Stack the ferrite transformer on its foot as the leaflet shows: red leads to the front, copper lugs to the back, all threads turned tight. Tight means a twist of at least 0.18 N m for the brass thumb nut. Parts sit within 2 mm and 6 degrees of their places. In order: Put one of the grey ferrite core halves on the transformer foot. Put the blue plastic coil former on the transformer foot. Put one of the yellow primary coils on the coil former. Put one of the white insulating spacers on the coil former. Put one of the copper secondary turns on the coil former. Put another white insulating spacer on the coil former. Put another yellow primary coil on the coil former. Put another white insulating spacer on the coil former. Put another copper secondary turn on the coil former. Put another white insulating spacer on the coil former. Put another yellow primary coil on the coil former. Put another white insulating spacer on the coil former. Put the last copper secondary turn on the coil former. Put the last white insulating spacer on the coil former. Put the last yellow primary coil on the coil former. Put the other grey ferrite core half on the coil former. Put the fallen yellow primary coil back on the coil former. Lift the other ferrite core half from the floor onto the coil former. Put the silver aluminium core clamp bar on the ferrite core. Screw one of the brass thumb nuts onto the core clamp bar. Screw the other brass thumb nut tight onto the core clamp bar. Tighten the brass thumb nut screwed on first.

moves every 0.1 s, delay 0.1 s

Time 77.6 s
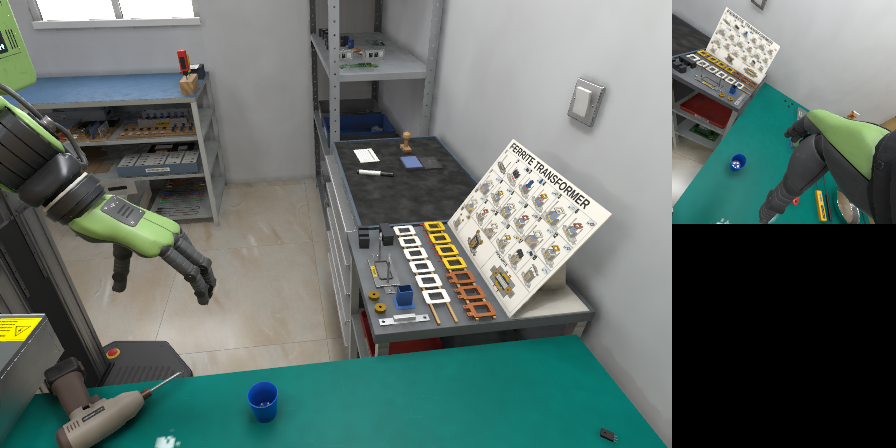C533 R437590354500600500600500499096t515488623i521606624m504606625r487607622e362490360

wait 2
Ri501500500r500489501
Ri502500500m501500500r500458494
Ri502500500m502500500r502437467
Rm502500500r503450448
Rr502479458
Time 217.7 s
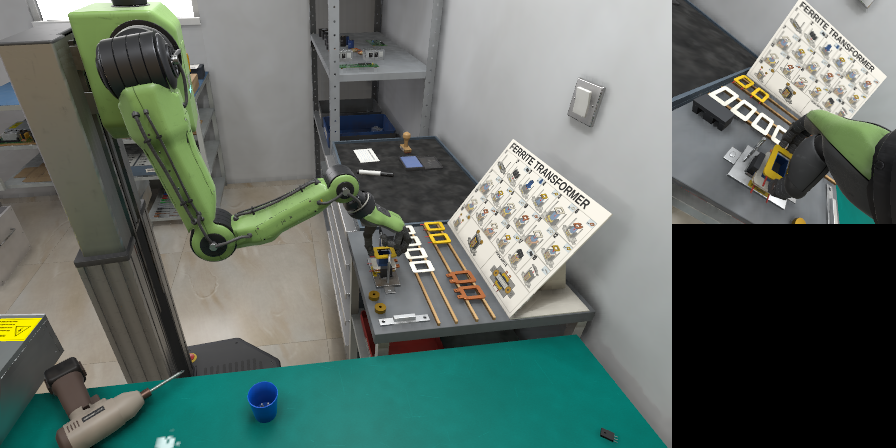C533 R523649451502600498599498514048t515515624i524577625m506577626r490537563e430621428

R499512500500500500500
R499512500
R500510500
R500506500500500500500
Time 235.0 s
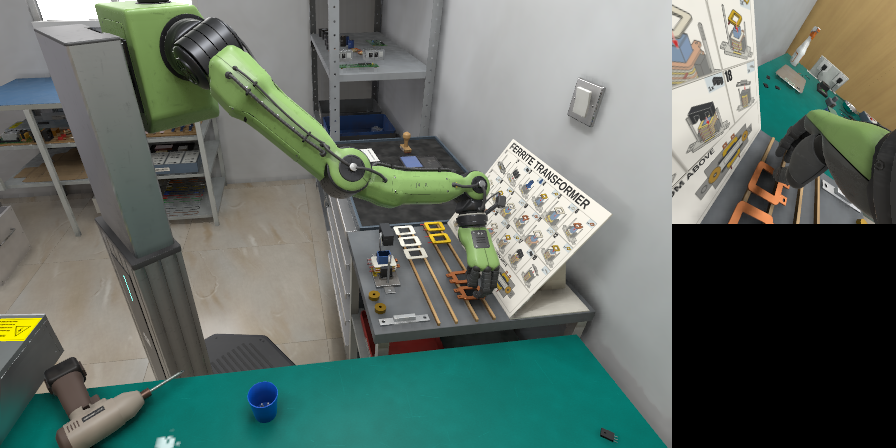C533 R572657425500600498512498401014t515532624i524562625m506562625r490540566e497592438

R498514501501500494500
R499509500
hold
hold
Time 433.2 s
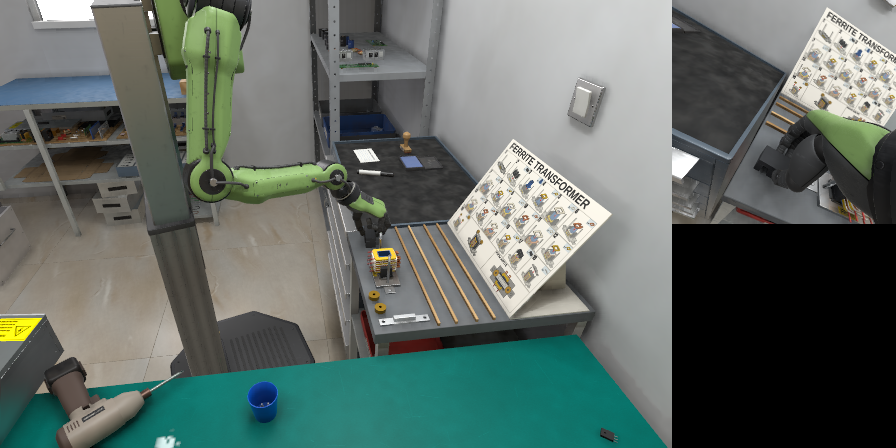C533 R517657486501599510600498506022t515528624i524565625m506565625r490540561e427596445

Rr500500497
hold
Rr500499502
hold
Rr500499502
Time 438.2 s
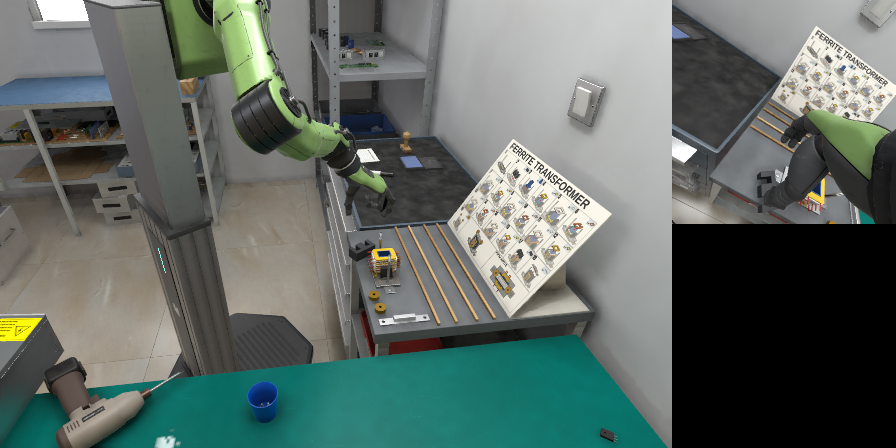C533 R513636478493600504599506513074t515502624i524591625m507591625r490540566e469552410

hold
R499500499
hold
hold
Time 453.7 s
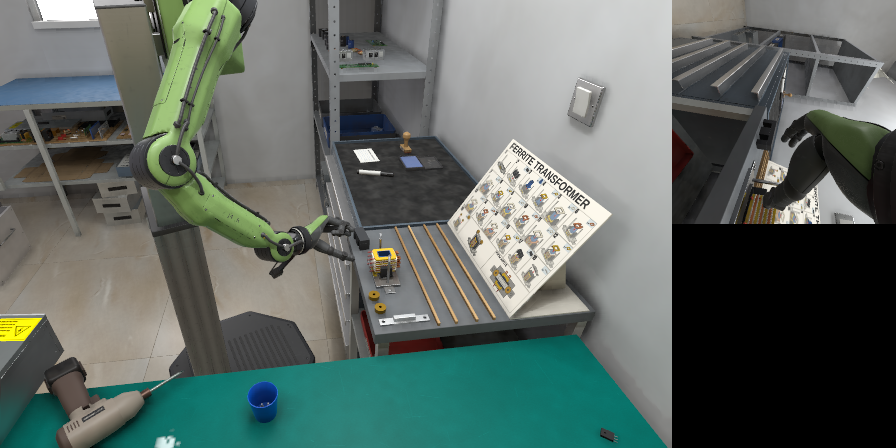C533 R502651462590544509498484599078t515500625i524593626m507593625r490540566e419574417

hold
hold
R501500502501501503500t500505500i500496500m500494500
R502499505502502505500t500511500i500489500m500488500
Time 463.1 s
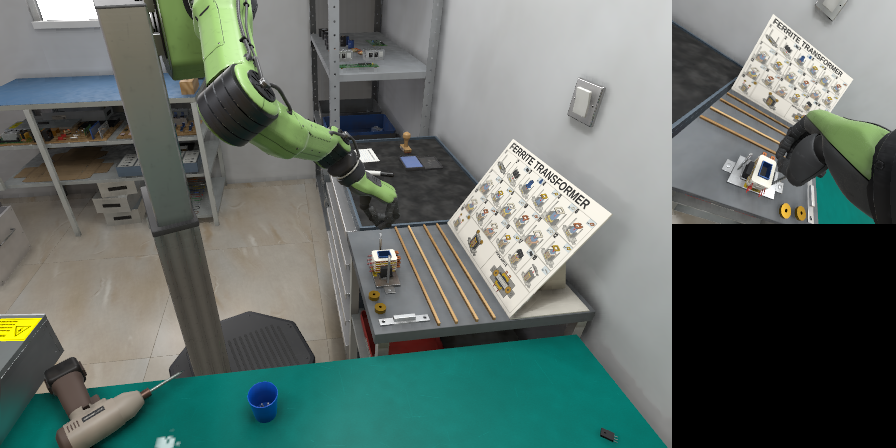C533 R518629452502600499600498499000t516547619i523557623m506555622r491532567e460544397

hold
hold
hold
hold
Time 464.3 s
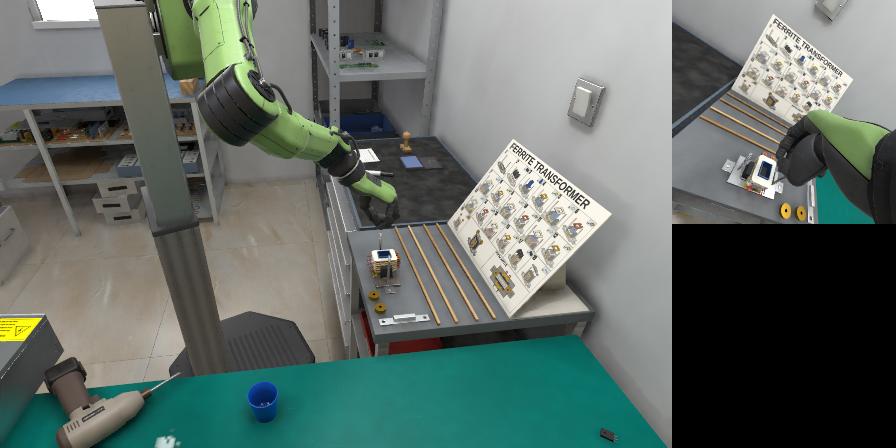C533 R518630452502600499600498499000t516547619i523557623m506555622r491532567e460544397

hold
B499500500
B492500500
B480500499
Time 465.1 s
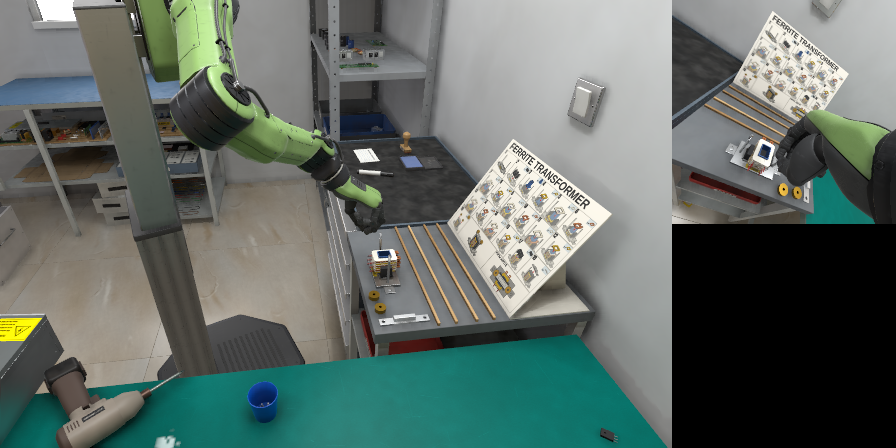C533 R504630445502600499600498499000t516547619i523557623m506555622r491532567e442544388

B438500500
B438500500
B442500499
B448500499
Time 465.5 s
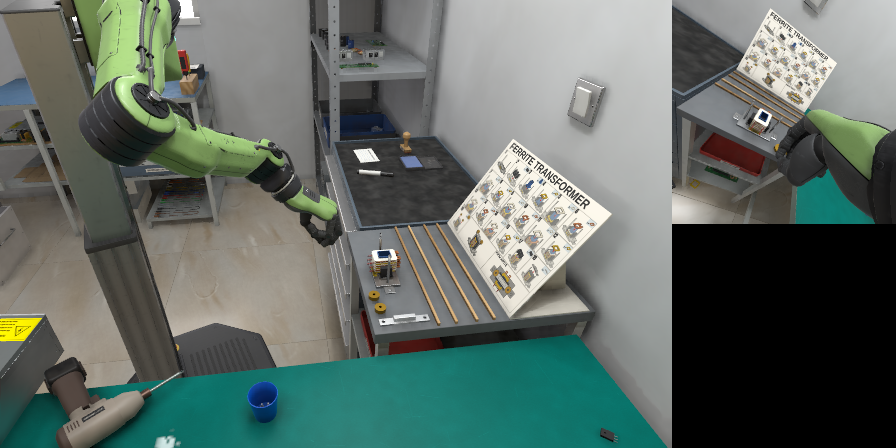C533 R480629432502600499600498499000t516547619i523557623m506555622r491532567e419544376

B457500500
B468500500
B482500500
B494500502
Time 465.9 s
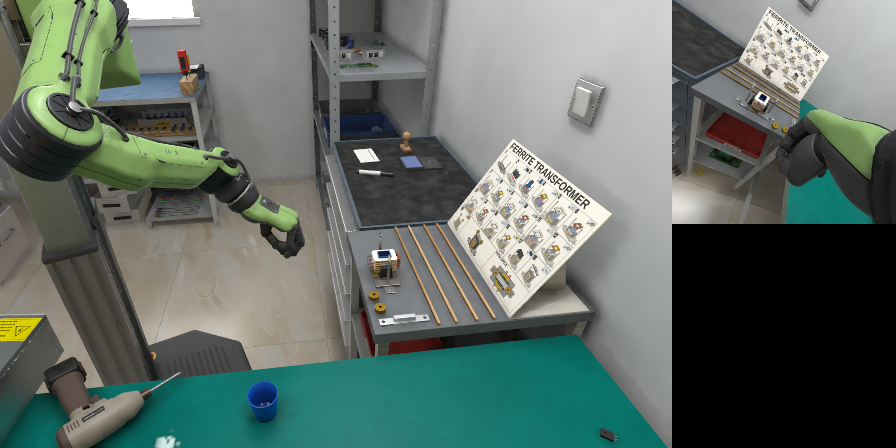C533 R464629424503600499600497499000t516547619i523557623m506555622r491532567e405544369

B500500512
B501500528
B500500545
R499499501 B500500557
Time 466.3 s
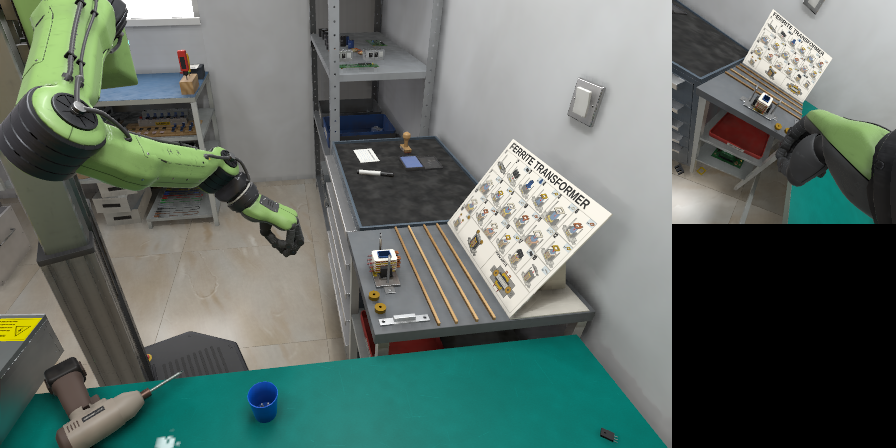C533 R467630431502600499600498504000t516547619i523557623m506555622r491532567e414544374

B500500565
B500500568
B500500568
B500500564
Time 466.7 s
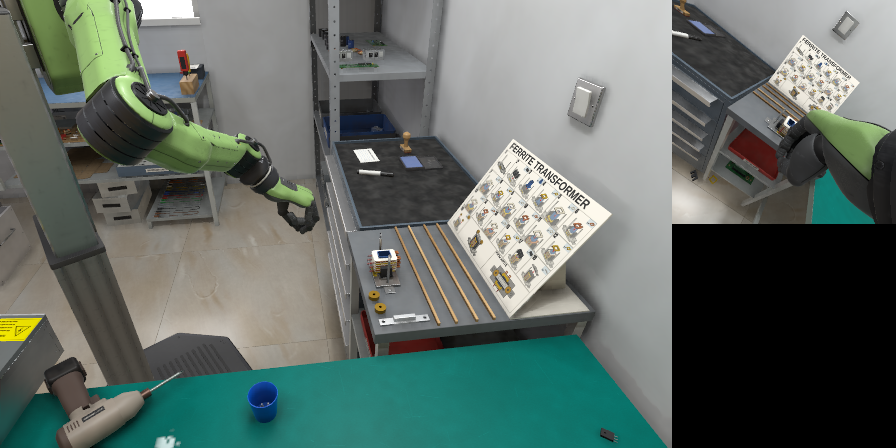C533 R474629454502600500597498524000t516547619i523557623m506555622r491532567e433544388

B500500555
B500500543
B500500528
R500500499
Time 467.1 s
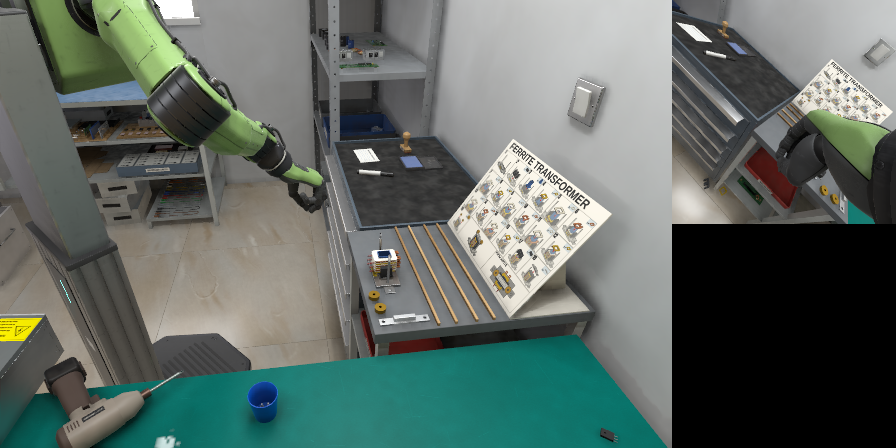C533 R476629473502600500592498538000t516547619i523557623m506555622r491532567e444544400

hold
hold
hold
hold
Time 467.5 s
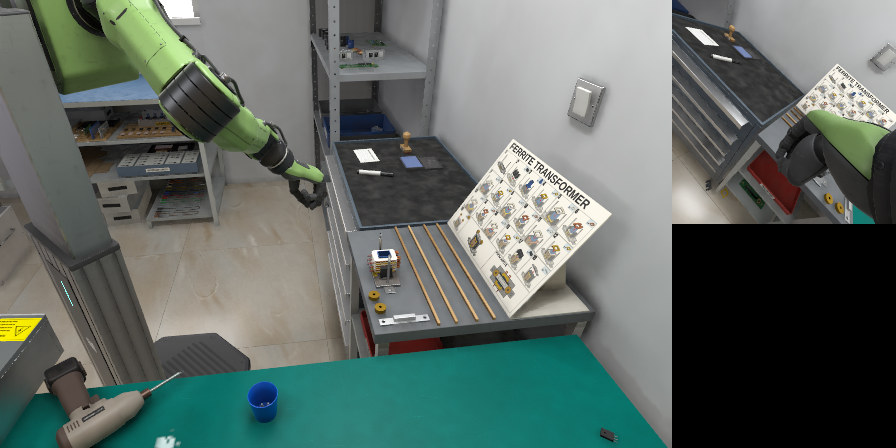C533 R476629474502600500592498539000t516547619i523557623m506555622r491532567e445544400

hold
Rt500499500i500502501m500499499
Rt499488505i500511504m500494495r500501500
Rt498470508i497530505m499487477r500503500
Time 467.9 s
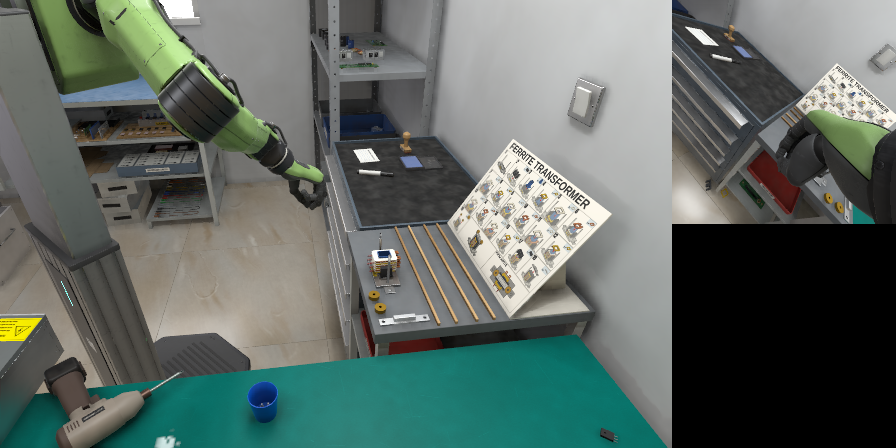C533 R476629474502600500592498539000t516546619i523559624m506554621r491533567e445544400

Rt498455506i497539501m500489462r500504500
Rt500457500i494531497m500497463r500505501
Ri494519495m501502478r500504500
Rt501485496r499503499
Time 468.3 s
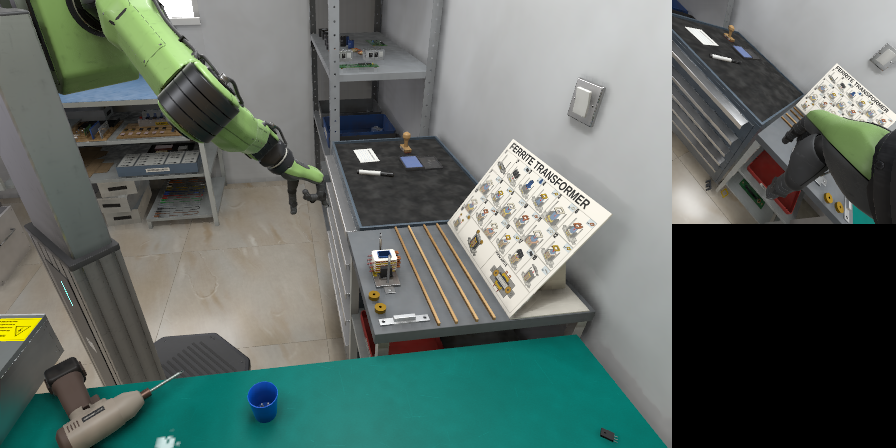C533 R476629474502600500592498539059t515498626i518600626m505543579r491538568e445544400

Rm501500497
hold
R502502498500503500500t500511501i500492501
R506506495500508499500t500516500i500488501
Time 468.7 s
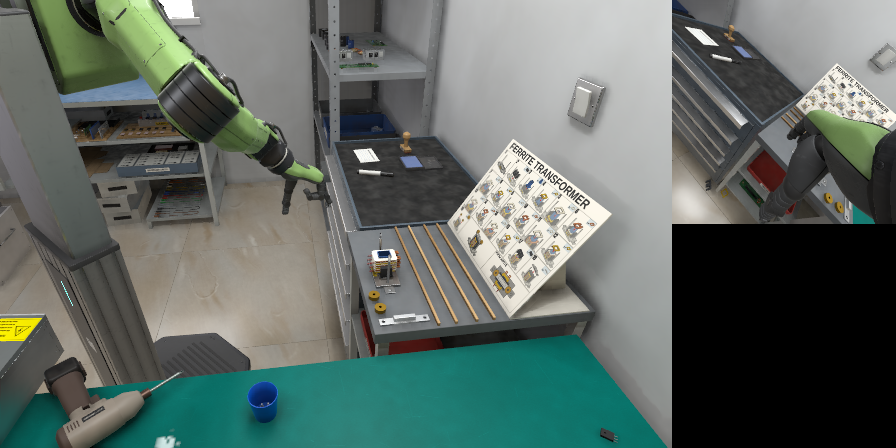C533 R476630474502600500592498539070t515489623i515604624m506544574r490540566e444544400

R508512493500514499500t500516496i500488501
R507519492501519500500t500513489i500493498
R502525495501521502500t500510486i500491489
R496528501501521505500t500505491i501489484
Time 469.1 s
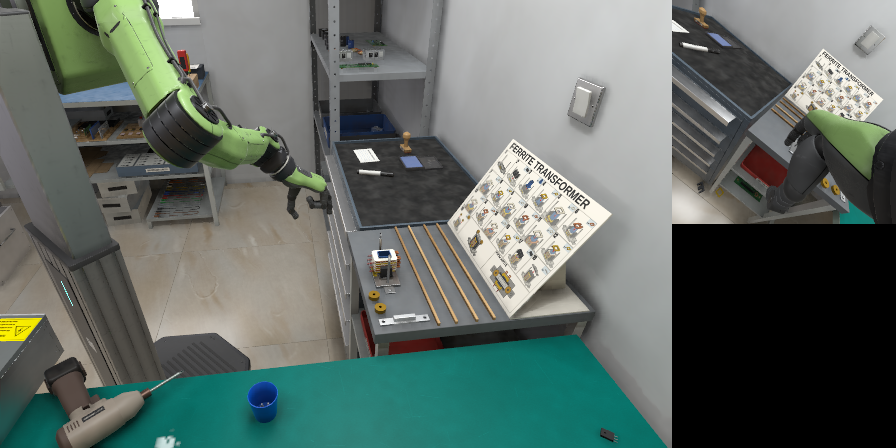C533 R479636470503600500599497516041t515510617i515589625m506543574r490540566e431562401

R491526506501518506500t500502497i501494493
R490520508501513506500t499501498i500499495
R493513507500508504500i500500496
R497506503500504502500t500500498i500499495
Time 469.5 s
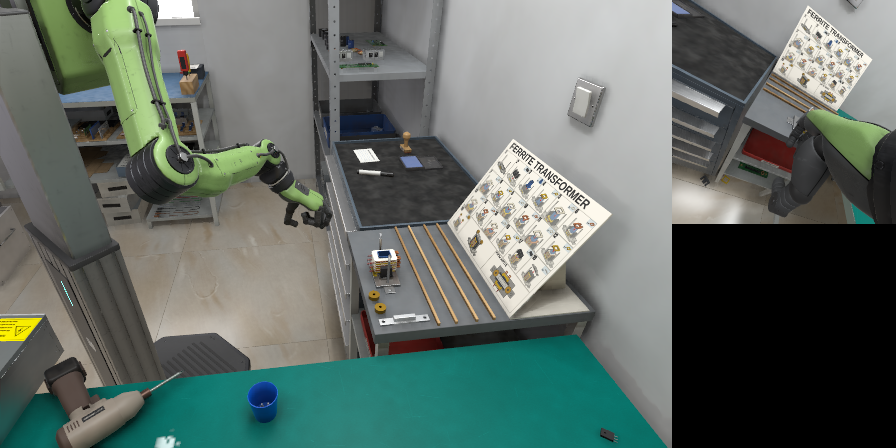C533 R475646473495600502600506493033t515514610i516580612m506543574r490540566e420577410

Rt501500499
hold
hold
hold
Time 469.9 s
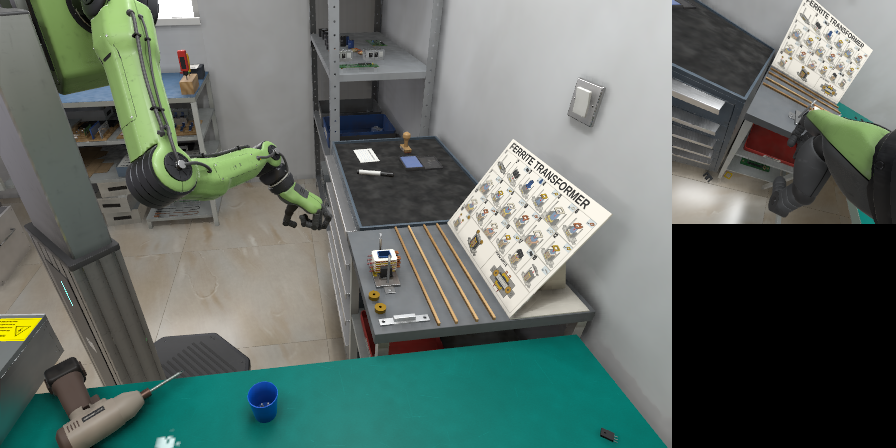C533 R475647473494600502599507491032t516514608i516579609m506543574r490540566e419578410

hold
R499499501
hold
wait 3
R500503500
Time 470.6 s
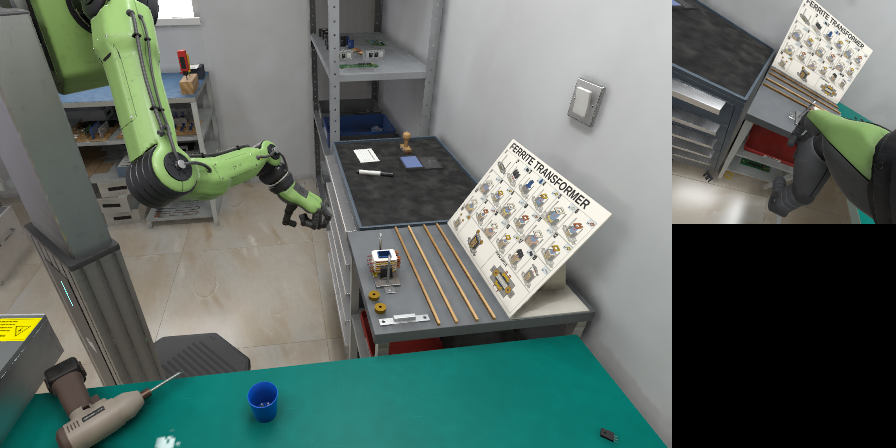C533 R474647473494600502599507491032t516514608i516579609m506543574r490540566e419578410

R500506500e500506500
R500509500e501511499
R500512500e501514499
R500515500e500516500
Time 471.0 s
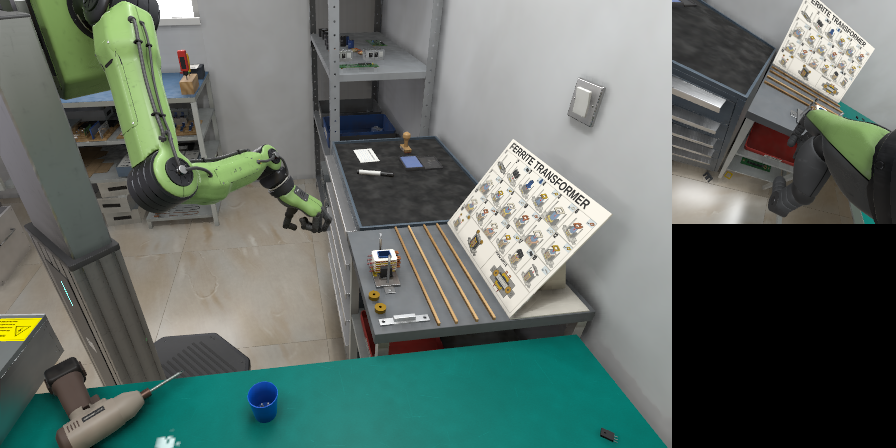C533 R475650473494600502599507491032t516514608i516579609m506543574r490540566e419580410

R500519500e500519500
R499522501e499522501
R499524501e499523501
R500526500e498524502
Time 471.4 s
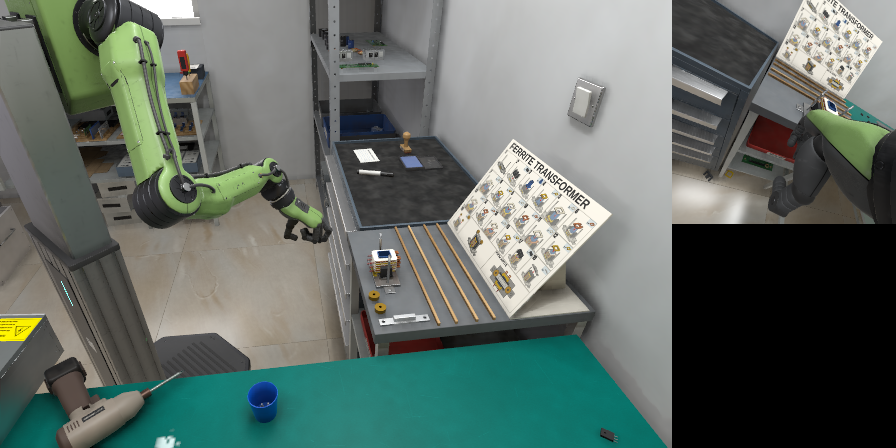C533 R474660473493600502599507491032t516514608i516579609m506543574r490540566e419591410

R500528500e498524502
R500525500e499524501
R499523500e499523501
R499522500e500522500
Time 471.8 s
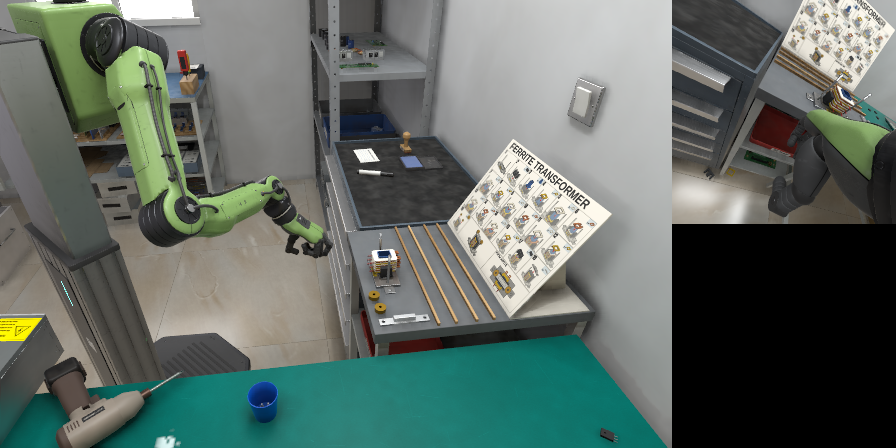C533 R475672473493600502599507491032t516514608i516579609m506543574r490540566e419602411

R499523500e499523501
R500523501e500523501
R500523501e500523501
R500523500e500522500
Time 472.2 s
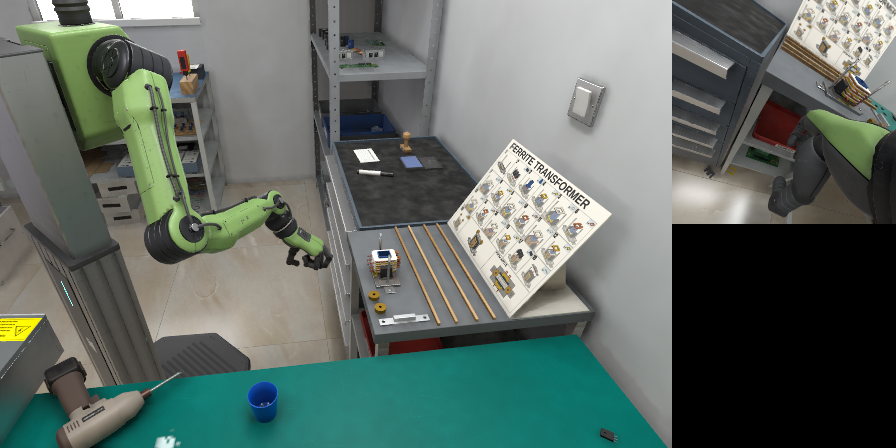C533 R475682473493600503599507491032t516514608i516579609m506543574r490540566e419612411

R499523500e500522500
R499523500e500522500
R499521500e500522500
R500522500e500522500
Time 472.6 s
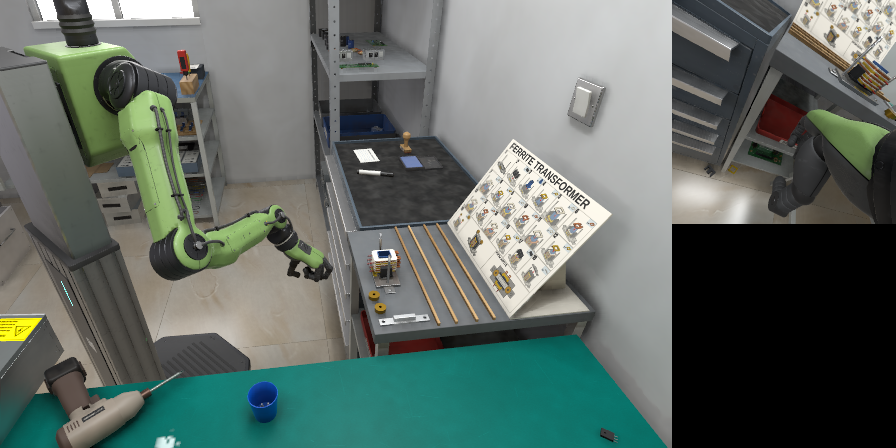C533 R474691473493600503599507491032t516514608i516579609m506543574r490540566e419622411

R500523501e500523501
R500523501e499523501
R500523500e499523501
R500522500e500522500
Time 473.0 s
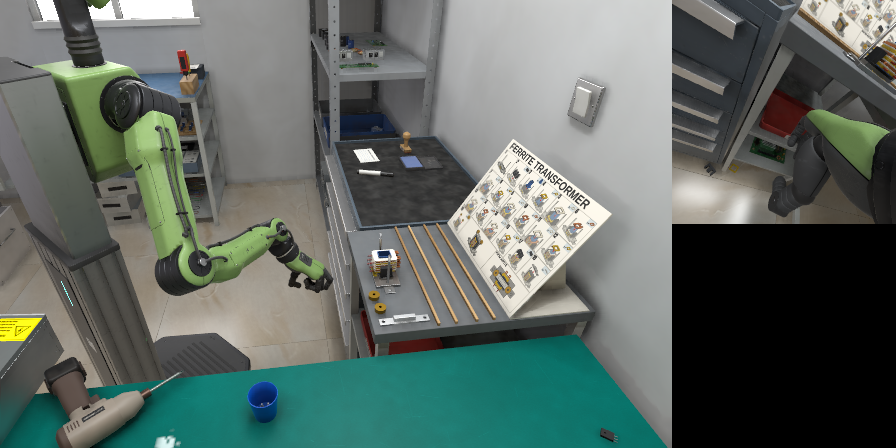C533 R475702473493600502599507491032t516514608i516579609m506543574r490540566e419632411

R499522500e500522500
R499523500e499522500
R500523500e499523500
R500523500e500522501
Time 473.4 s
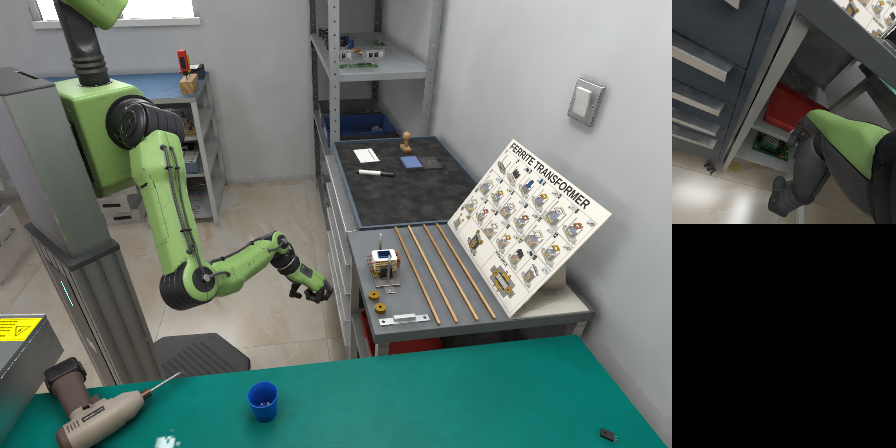C533 R475711473493600502599507491032t516514608i516579609m506543574r490540566e419642411

R500524500e499523501
R499523501e499523501
R499523501e499523501
R500522500e500522500
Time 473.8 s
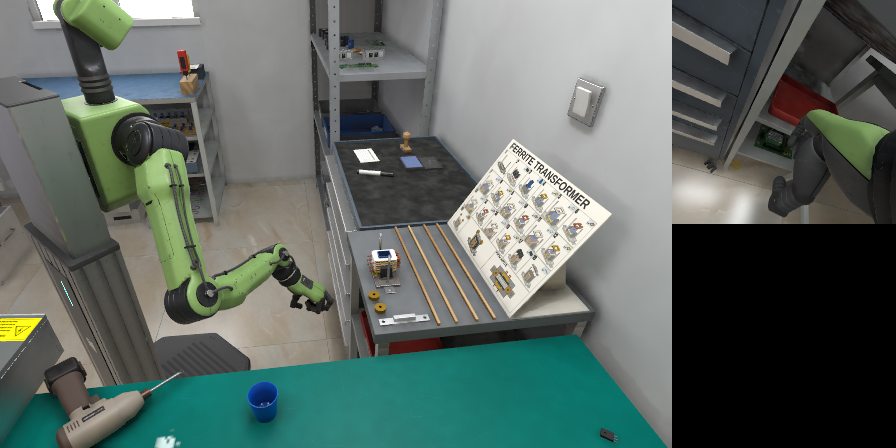C533 R474722473493600503599507491032t516514608i516579609m506543574r490540566e419652411

R500522500e500522500
R500523500e500522500
R499524500e499523501
R499523500e500522500
